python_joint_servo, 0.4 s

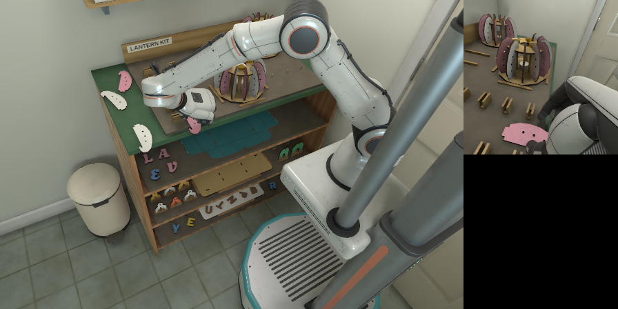R joints -52 39 90 -66 95 145, 537 318 911, 41 -6 -91, -14 -99 1, 26, tips 21 34 177, 22 100 178, 9 62 105, -14 57 94, -30 56 85. Torso joints 530. Base. Camera -261 678 1699, 54 -37 -75, -49 -87 7
arm.servo_j([-0.899, 0.683, 1.572, -1.144, 1.659, 2.538])
arm.gripper.move(0.026)
arm.move_thumb(0.021, 0.034, 0.177)
arm.move_index(0.022, 0.100, 0.178)
arm.move_middle(0.009, 0.062, 0.105)
arm.move_ring(-0.014, 0.057, 0.094)
arm.move_little(-0.030, 0.056, 0.085)
torso.move(0.530)
base.move(0.000, 0.000, 0.000)

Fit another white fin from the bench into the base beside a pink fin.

arm.servo_j([-0.899, 0.667, 1.567, -1.152, 1.681, 2.517])
arm.move_thumb(0.022, 0.033, 0.177)
arm.move_index(0.021, 0.099, 0.178)
